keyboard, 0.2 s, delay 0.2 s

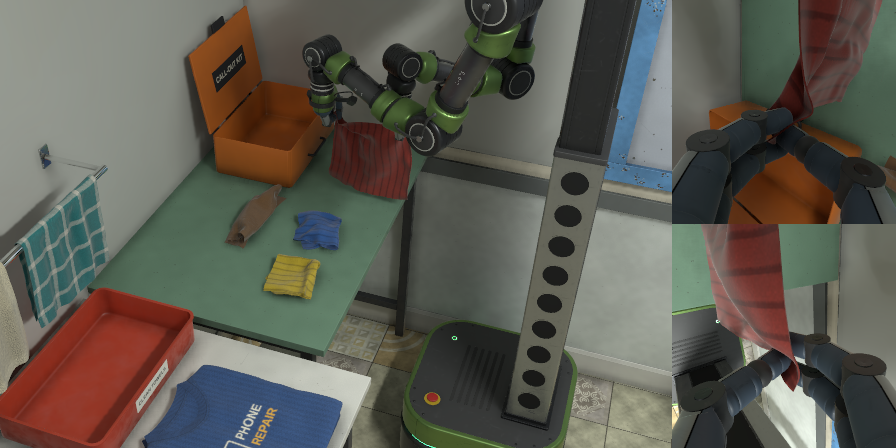R 188 1150 1916, 19 83 53, 28 -56 78, 0, tips 0 -3 145, 12 5 147, -12 3 148. L 4 1148 1984, 22 79 58, -27 62 -74, 0, tips 0 2 145, 12 -3 146, -12 -2 146. Base. Camera 1401, 1 60 80, 100 -1 0

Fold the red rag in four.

R> d1 f8 k1 L> d1 f9
